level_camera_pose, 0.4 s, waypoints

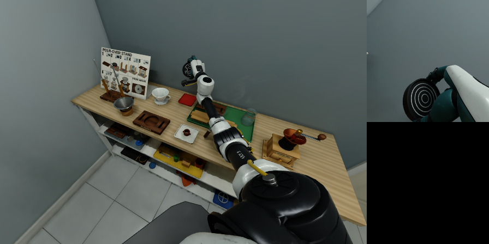R 51 375 795, -23 54 81, -7 -84 54, 81, tips 15 -2 124, 23 94 125, 6 94 125, -10 43 56, -22 42 51. Base. Head -35 44. Camera 630, 2 73 69, 100 -3 0
R513594449477554581493416554081t500500500i500500500m500500500r500500500l500500500 B500500500 E500500

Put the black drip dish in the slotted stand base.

R494599443487562578505422563066t500513501i499492500m500495500l501499500 E501500
